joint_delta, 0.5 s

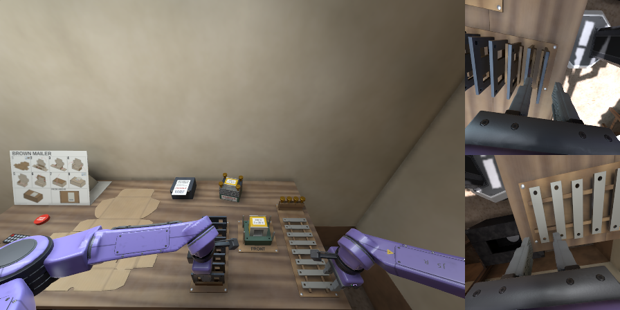R joints 31 107 118 137 58 70 -61, 295 -379 918, 0 0 -100, 99 -17 0, 36. L joints 84 29 83 117 50 100 -43, 375 31 961, 0 0 -100, -99 17 0, 36. Torso joints 829. Base. Camera 138 -15 1564, 82 -13 -56, -16 -99 0

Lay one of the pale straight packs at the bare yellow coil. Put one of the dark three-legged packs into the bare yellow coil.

R485473447444478440498492 L471498477483477467507490 B500500500
